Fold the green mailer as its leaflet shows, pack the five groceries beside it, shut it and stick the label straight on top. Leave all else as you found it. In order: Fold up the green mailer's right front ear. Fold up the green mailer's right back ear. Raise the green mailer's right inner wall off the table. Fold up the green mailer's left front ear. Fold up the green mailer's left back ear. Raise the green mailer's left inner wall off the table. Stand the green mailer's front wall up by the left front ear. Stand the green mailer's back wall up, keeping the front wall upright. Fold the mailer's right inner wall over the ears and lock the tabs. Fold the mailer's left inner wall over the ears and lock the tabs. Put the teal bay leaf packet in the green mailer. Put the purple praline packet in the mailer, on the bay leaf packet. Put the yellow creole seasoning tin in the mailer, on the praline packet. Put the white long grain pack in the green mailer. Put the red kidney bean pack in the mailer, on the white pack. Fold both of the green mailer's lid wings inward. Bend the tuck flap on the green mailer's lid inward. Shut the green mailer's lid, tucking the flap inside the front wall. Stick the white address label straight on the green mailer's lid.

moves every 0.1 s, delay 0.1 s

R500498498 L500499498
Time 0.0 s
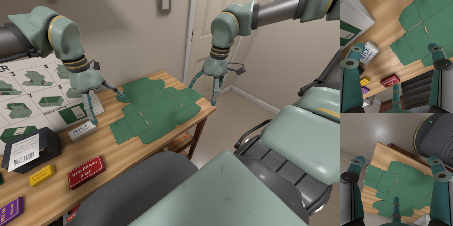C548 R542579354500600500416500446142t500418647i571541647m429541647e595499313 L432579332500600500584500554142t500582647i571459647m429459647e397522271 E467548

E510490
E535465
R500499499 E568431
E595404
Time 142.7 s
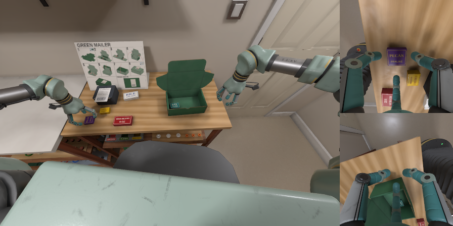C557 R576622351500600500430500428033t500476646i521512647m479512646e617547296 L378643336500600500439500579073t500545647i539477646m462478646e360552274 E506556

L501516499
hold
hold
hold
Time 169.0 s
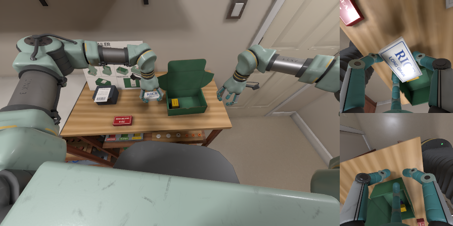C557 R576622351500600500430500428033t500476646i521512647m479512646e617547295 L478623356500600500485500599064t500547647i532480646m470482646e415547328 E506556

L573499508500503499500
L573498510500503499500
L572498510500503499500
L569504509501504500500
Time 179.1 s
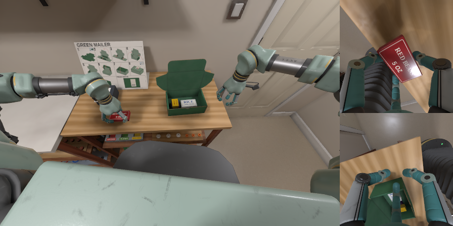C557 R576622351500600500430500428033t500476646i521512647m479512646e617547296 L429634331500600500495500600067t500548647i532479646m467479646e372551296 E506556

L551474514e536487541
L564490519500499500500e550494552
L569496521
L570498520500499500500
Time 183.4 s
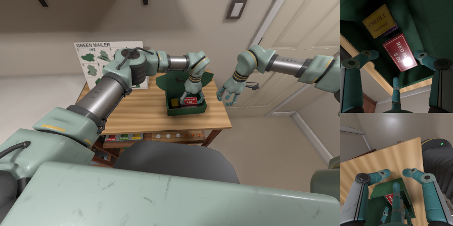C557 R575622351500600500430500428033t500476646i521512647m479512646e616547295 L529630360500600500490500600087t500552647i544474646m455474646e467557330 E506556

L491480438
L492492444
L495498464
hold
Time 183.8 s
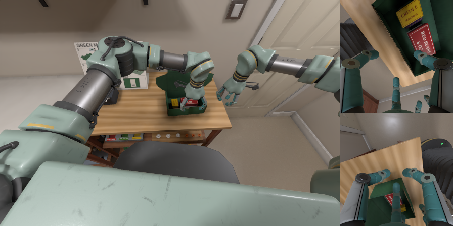C557 R575622351500600500430500428033t500476646i521512647m479512646e616547296 L527623341500600500490500600087t500552647i544474646m455474646e459550333 E506556

hold
hold
hold
hold
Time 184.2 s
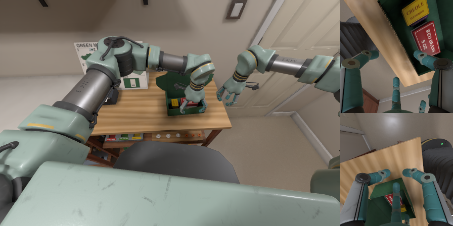C557 R575622351500600500430500428033t500476646i521512647m479512646e616547295 L527623339500600500490500600087t500552647i544474646m455474646e458550332 E506556

hold
L497499498
hold
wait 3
B507495504
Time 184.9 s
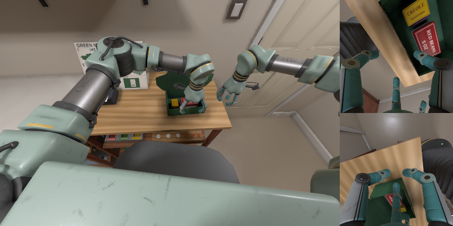C557 R575622351500600500430500428033t500476646i521512647m479512646e616547295 L527623339500600500490500600087t500552647i544474646m455474646e458550333 E506556

B518486510
B528478515
B532475517
B531477515
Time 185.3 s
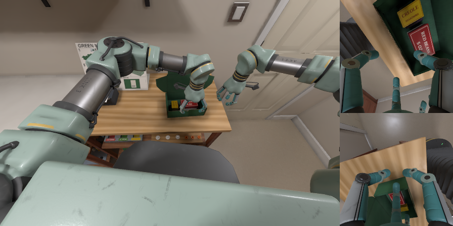C557 R576621352501600501430501428033t500476646i521512647m479512646e618547298 L528623341501600500490500600087t500552647i544474646m455474646e460551335 E506557

B522483511
hold
hold
hold
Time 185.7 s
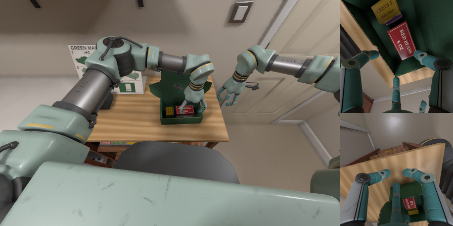C558 R574623349499600499430499429033t500476646i521512647m479512646e613546292 L525624337499600499490501599087t500552647i544474646m455474646e454550329 E506556

hold
hold
hold
hold
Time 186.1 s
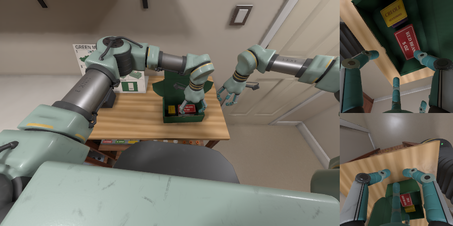C557 R576621351500600501430501428033t500476646i521512647m479512646e618547297 L527623340500600500490500600087t500552647i544474646m455474646e459550334 E506557

hold
hold
hold
hold
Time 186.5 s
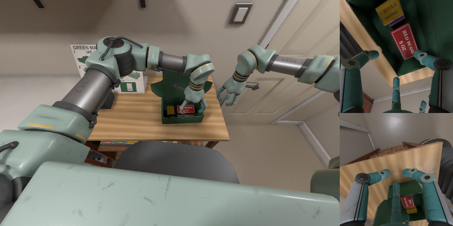C557 R575622351500600500430500429033t500476646i521512647m479512646e616547295 L526623339500600500490500600087t500552647i544474646m455474646e457550332 E506556

hold
R497494500504490505500t500495500i504502499m496503500 L475495502504508492500t500495499i496503500m504503500
R495487500509480510500t500489500i509505499m491505500 L448490502508516483500t500488499i490506500m510506500
R492482500512473513500i509505500 L426485503511522477500t500488500i489506500m511506500
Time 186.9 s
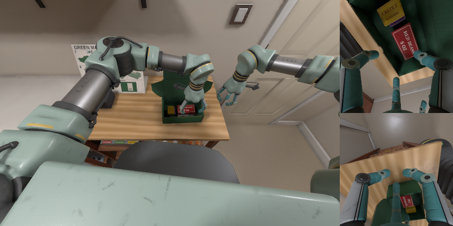C557 R575622351499600501432500427034t500475646i522513647m478512646e617547295 L525623339502600501492500600085t500550647i544474646m456474646e455550333 E506556

R489480499513471513500 L421482501512524475500t500489500i490506500m510506500
R490481500513470513500 L422481502512524475500t500497499i495503499m505503499
R492482500513470514500m499501500 L425480504512524475500t500487497i484510496m516509496
R494484501512472514500 L432475509511524475500t500499500i498501500m502501500
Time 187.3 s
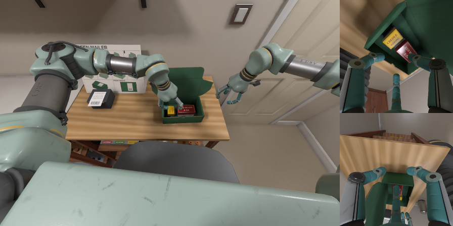C557 R572615352481597512461504408053t500465646i530517647m470517646e624548287 L501617341532594510518484597059t500537646i532481646m467481646e412553327 E506556

R495484502512473514500 L438469513511523476500t500490498i488507497m512507497
R495484502511473513500 L446462518511522476500t500504502i505497502m495497502
R494484501511474513500 L451459521511521477500
R493484501512473513500 L463464519509517481500
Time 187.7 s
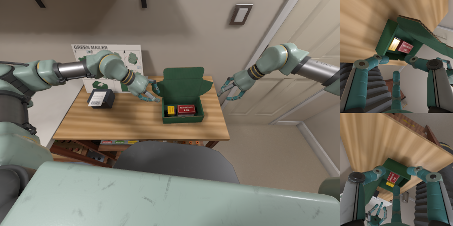C557 R569610353460590516492514401054t500465646i530518647m470517646e628551282 L479607345561579508536463586040t500530645i523487644m476486644e381557307 E506556

R493484501512472514500 L479477510506511489500
R493483502513471514500 L493490503
R493483502513471514500 L500497499
R493483502513471514500
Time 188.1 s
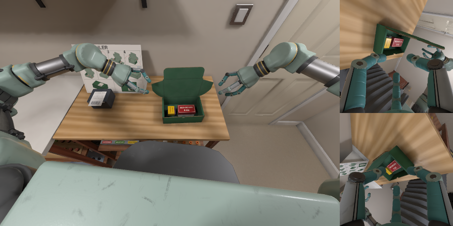C557 R567604353442581511522529407054t500465646i530518647m470518646e629554282 L470598350574567504542450576053t500535647i530483646m470483646e375557300 E506556

R492483502513470514500
R493485502511476512500
R495491500507485507500
hold
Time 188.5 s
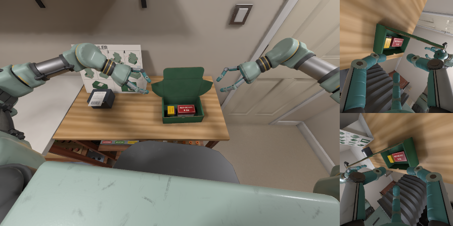C557 R563598354427569500545547424054t500465646i530518647m470518646e625556286 L470598350574567503542450576053t500535647i530483646m470482647e374558300 E506556

R499498498
hold
hold
hold
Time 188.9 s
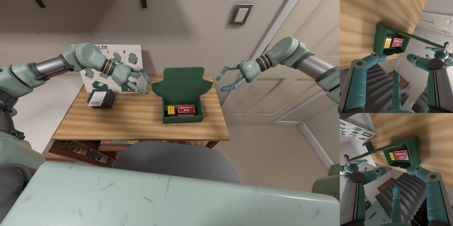C557 R563598354426567497548550428054t500465646i530518647m470518646e625556287 L470598350574567503542450576053t500535647i530483646m470482646e374557300 E506556

hold
L501499499
L502499499
hold
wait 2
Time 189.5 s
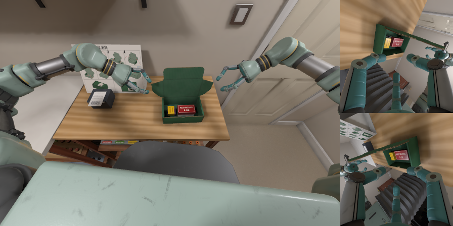C557 R563598354426567497548550428054t500465646i530518647m470518646e625556287 L470598350574567503542450576053t500535647i530483646m470482647e375558300 E506556

R498495515 L501496516
R497492532 L501493533
R494491545 L503491546
R491495546499500500500 L506494547
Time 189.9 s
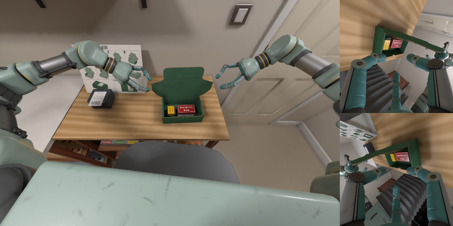C557 R563596359426567497548550428054t500465646i530518647m470518646e621556292 L470597356574567503542450576053t500535647i530483646m470482647e377558303 E506556

R481505533 L516504535
R472516518 L526515520500500500500
R468524504 L532524507
R470524498500502500500 L531524501499498500500e522511516
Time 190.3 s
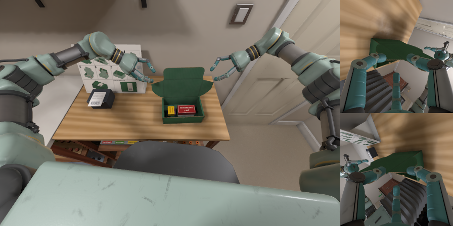C557 R557598372426567496548549428054t500465646i530518647m470518646e608555302 L475598368574567502542451576053t500535647i530483646m470482647e387559311 E506556

R479517497493508500500 L521517500493492500500
R489508499485514499500 L511508501485485499500
R497501500479519499500 L503501501479481499500
R499499500477521499500 L500499500477479499500
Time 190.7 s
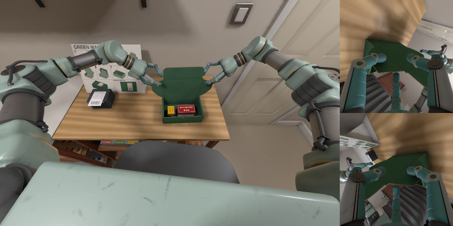C557 R549605372426567497542543421054t500465646i530518647m470518646e605560304 L483605370574567503536457583053t500535647i530483646m470482647e392561315 E506556

R500499497478521499500 L499499497478480499500
R501500494479519499500 L499500494479480499500
R502500492479519499500 L499500492479481499500
R502500491479519499500e502496500 L499500492479481499500i500499500
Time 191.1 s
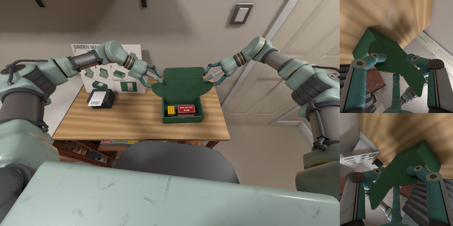C557 R549605372426567497521519404054t500465646i531517647m470518646e606560304 L483605370574567503513481597054t500535647i530483646m470482647e392560315 E506556

R500501491479519499500i499501500 L501501492479481499500m500501500
R498502490479519499500i498502500m500498500 L503502491479481499500m500502500
R496502490479519499500 L505502490479481499500i498497500m500503500
R494503489478519499500 L506503490479481499500
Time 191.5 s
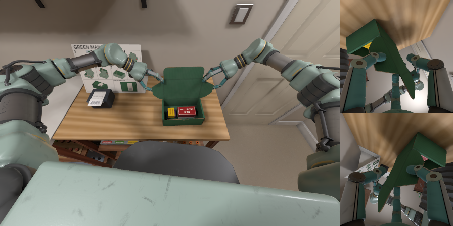C557 R549606370426567497498493400055t500465646i532516647m470519646e608559302 L483606367574567503490507599055t500535647i532484647m470481647e390560314 E506556

R492503490480517499500i496503499m499497500 L508503491481483499500m500503500
R490503491483515500500 L511503493483485499500i497496500m500503500
R488502492485514500500i496505500 L513502493485486499500m500504500
R486502492487513500500 L515502494486487499500
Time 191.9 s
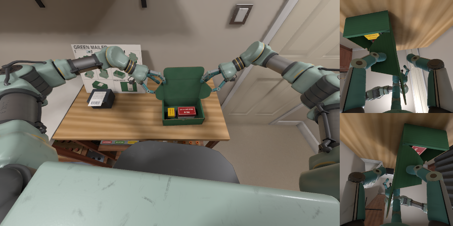C557 R547608367426567497477470407054t500465646i532515646m470518646e610559301 L485608365574567503470530591054t500535647i532484646m470482647e390560314 E506556

R481501494490509500500 L520501495490491500500i497496501
R475500495495504500500i497505500 L525500497495496500500
R473497496505495500500 L527497498506505500500i498495501m498502500
R476494497515487501500i498505501m500499501 L524494500515513500500m498501500
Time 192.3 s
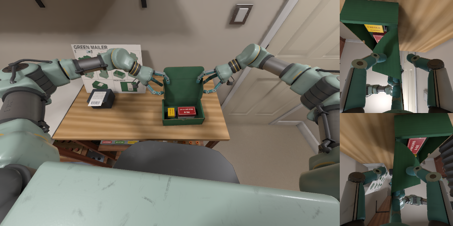C557 R541609365426567497466459415053t500465646i529517646m470517646e610559301 L491609363574567503460541582052t500535647i530483647m471484647e394560317 E506556

R478492497522481501500i499503501m500501500 L521492500522519501500m498500500
R481491498524479501500 L519491500524521501500m500498500
R484493497523480501500i498500500 L516492499523520501500i498499499
R488494497521481501500i498499500 L512494498521519501500i498500499
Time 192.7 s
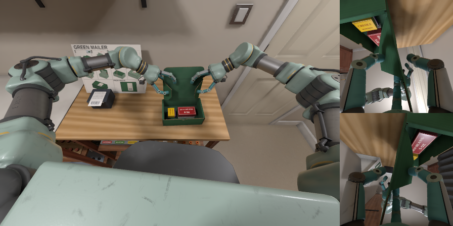C557 R534607365426567497484478404055t500465646i530521647m469517647e608560303 L499607364574567503477522595055t500535647i530480647m469484647e399560320 E506556

R490495497520482501500i498498499 L509495498520518501500i498502499m500499500
R491495497520482501500i498497499 L508495498520518500500
R492495497520483501500 L508495498520517500500i498503500
R492495497520482501500i499496499 L508496497520518500500i498504500
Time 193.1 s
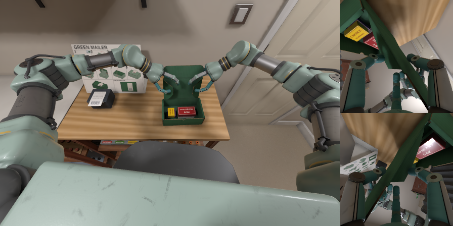C557 R530605364426567497507503400055t500465646i530521647m469517646e606560304 L503605364574567503499497600055t500535647i530479647m470483647e401559322 E506556

R493496497521481502500i499496500 L507496498522519501500i498504499
R494497497523479502500 L506497498523521501500i498504499
R495498498525478501500i499496500 L505498499525522501500i498504499
R495498498524479501500 L505498498524521501500
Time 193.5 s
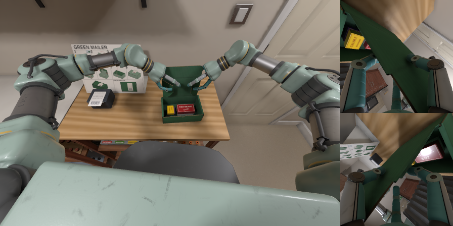C557 R528604364426567497529528409056t500464647i530519647m469517646e606561304 L505604363574567503522471593054t500535647i530481647m470483647e403560322 E506556

R496498498517485501500t500502500i499496499 L503498498517515501500i500504500
Ri499496499 L502498498
R498499498503497500500i499495499 Li501504500
hold
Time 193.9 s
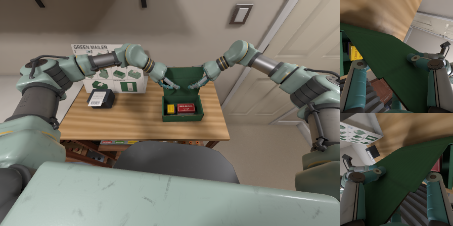C557 R527604364426567497545548425054t500465647i529518647m469517646e606562304 L506604363575567503539452579053t500536647i528482646m470483647e403561322 E506556

Rt500502500i500496500 Li502504500
Ri501496500
Lt500499499
Li502502499
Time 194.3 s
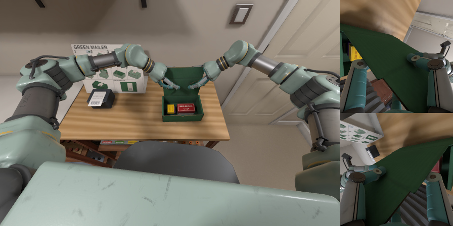C557 R527604364425567498546548425054t500465647i529518646m469517646e606562304 L506604363575566503539452578053t500536647i529483647m470483647e403561322 E506556

hold
Rt500502499i501496500 Li502502500
Lt500498500
R499498498498501499500 L501498498499499501500
R504497499491507499500 L496498499492493501500i502502500
R509497500483515499500i501497499 L490497499483485500500
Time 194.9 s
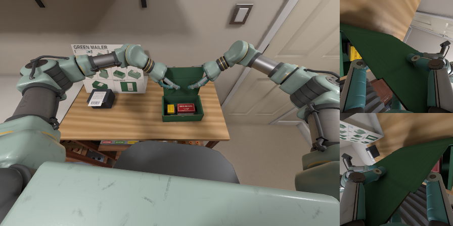C557 R527604364425567498545548425054t500465647i530517647m469517646e606562304 L506604363575566503539452579053t500535646i530483646m470483647e403561322 E506556

R515496501477520498500 L484496500477480500500i502501500
R519496501476522498500i501499500 L481496499476478500500
R525494499479519498500 L476494497479481500500i502500500
R531493496484515499500 L469493494484485500500i501500500
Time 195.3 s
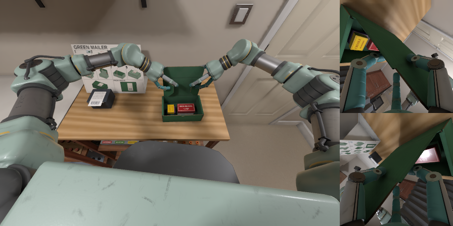C557 R531603364426567497528527408053t500465646i530515646m469517646e607560303 L502603363575567503521472594054t500535647i531484646m470483647e400560321 E506556

R536492495491508500500i501500500 L465493492490492500500e475494484
R534493494496503500500t500499500i500502500 L465493491t500501500i499499500e478495485
R524495496i499502500 L476495494t500501500i498499500e486497490
R512497497i499502500 L488497496500500500500
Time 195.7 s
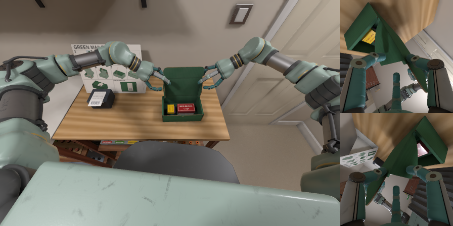C557 R542601364426567497516513402053t500466646i531516646m469517646e612558299 L490601362574567503508487599054t500534646i532483646m470483647e391558315 E506556

L497499498
R500499499500500500500
hold
hold
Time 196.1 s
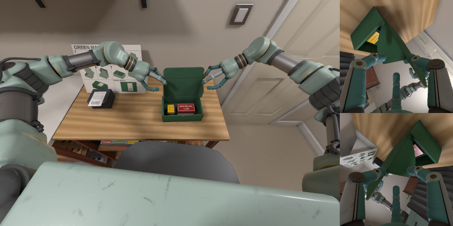C557 R546601363426567497516513402054t500465646i530517646m469517646e614558298 L487601361574567503508487599054t500535646i530483646m470483647e389557314 E506556

R512492498t500504500i496498500m504498500 L474501500t500506500i505497500m495497500
R523485499 L450505505500500501500t500514500i513493500m487492500
R527478499503502498500t500504500i496498500m504498500 L445516523498498505500t500514500i512493500
R520475498506504497500t500504500i496498500m504498500 L461528540496497510500t500509500
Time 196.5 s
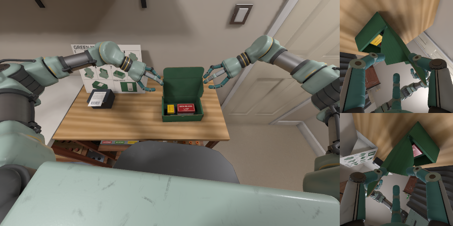C557 R549599363426567497516513402049t500468646i528516646m472516646e614556297 L480602362574567503508487599065t500541647i535480647m465480647e385558310 E506556

R513473498509505495500t500506498i492495497m508496497 L483539553495496514500
R510473498510506495500t500502500i498499500m502499500 L502543556495496515500
R508471498511506495500t500505499i492495498m508496498 L529540542497497511500
R506470497511506495500t500499502i502501502m498501502 L551536525
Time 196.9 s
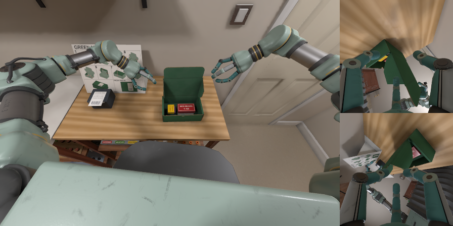C557 R555591364429570507511521403036t500473645i522513645m478513645e620551292 L470614378564576502505494600083t500550647i543476646m457475647e395559318 E506556

R503470496511506494500t500498501 L566533510
R500472496511506494500 L571531503
R495476496511506494500 L572531500
R490479498510506495500i501501500 L572532499
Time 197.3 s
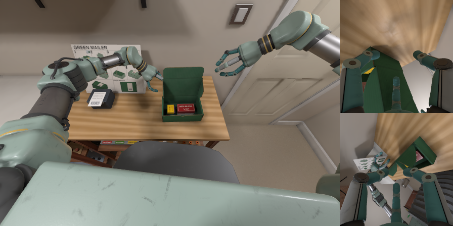C557 R556581363435573522506533406038t500472647i523513647m477513647e625546286 L490627385560580501505495600083t500550647i543475646m457475647e415566327 E506556

R479484498 L572533499
R469488498 L568531498
R461494498e485491517 L550520490
R458497498e483493519 L527510482
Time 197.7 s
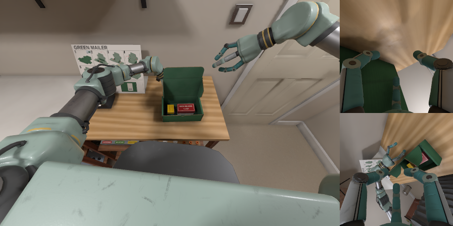C557 R551575363440574532503541409040t500472646i524514647m476514647e624543286 L515639386560580501504495600083t500550647i543475646m457475647e437574330 E506556

R457500497 L508501483
R456500497
R457501497
R459501498
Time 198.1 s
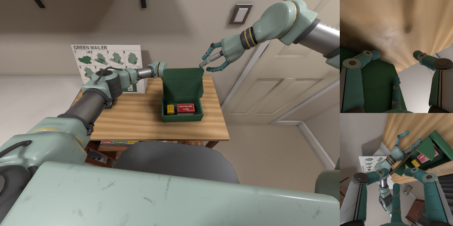C557 R536575363440574532503541409040t500472646i524514647m476514647e619540292 L522642381560580502504495600083t500550647i543475646m457475647e440575330 E506556

R460502498
R462501498
R473500497
hold
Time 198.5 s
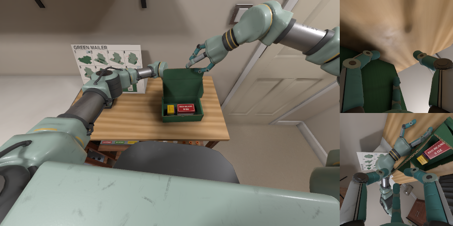C557 R522576363440573531503541409040t500472646i524514647m476514647e611540299 L522642381560580502504495600083t500550647i543475646m457475647e440575330 E506556

R496498498
hold
hold
hold
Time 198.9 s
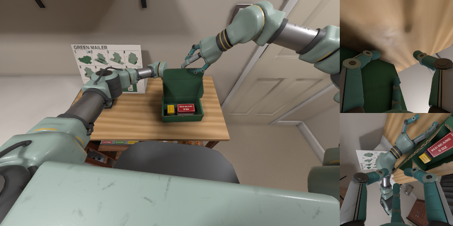C557 R519576362440573531503541409040t500472646i524514647m476514647e610539301 L522642381560580502504495600083t500550647i543475646m457475647e440575330 E506556

R499499499
L499498497
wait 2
R498498498
hold
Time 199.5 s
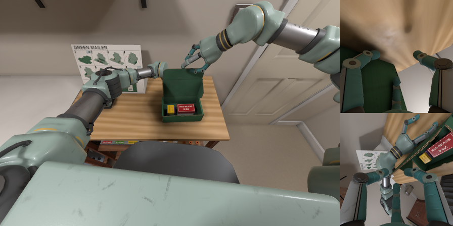C557 R519576363440573532503541409040t500472646i524514647m476514647e610539301 L522642381560580502504495600083t500550647i543475646m457475647e440575330 E506556

hold
R499511502498500499500t500504500i496497500m504498500 Lm499499500
R498523505496500499500t500505500i495497500m505497500
R498533508495500499500t500505500i495497500m505497500
